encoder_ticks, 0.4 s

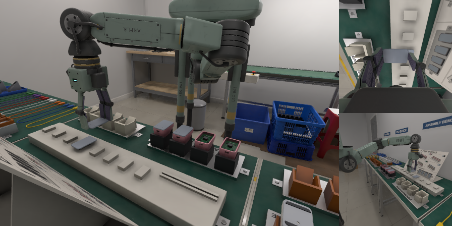R joints -23 110 83 96 69 94 27, 673 -241 81, 1 0 -100, 98 -22 1, 63. Torso joints 618. Base. Camera 1068 117 309, -87 -29 -39, -32 95 1
1790,3303,2990,3141,2837,3121,2356,63,618,0,0,2048

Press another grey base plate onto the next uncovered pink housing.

1572,3288,2926,3295,2818,3131,2408,55,618,0,0,2048
